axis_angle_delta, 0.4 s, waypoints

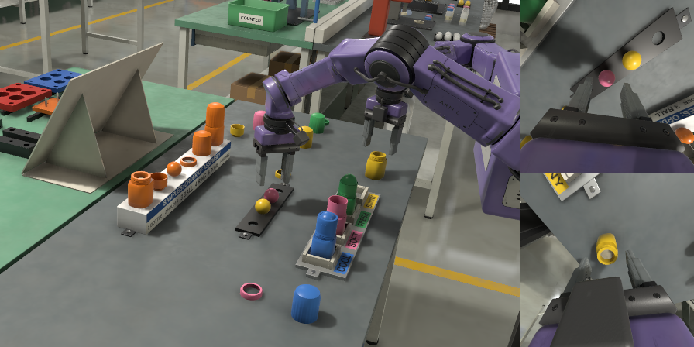R 345 -266 89, -1 0 -100, 93 -37 -1, 65. L 566 7 69, 0 0 -100, 80 59 0, 52. Base. Camera 318 1276 682, 19 -88 -42, -96 -25 9

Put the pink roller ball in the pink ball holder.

right position: 0.0 0.0 0.0
left position: 0.0 0.0 -3.8; rotation: 0.07 0.79 0.61 0.1
base: 0.0 0.0 0.0
